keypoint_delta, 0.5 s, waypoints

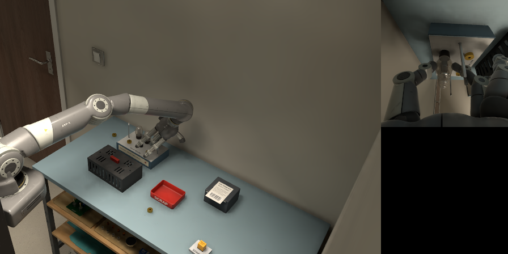R -56 1172 1506, -40 87 29, -60 0 -80, 34, tips 0 -30 175, 30 113 166, 0 27 177, -30 112 167. Base. Camera 1272, 5 58 81, 100 -9 0

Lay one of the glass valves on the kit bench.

R490443503490501487508501511t500519494i500485509m500472490r500489507 B500500499
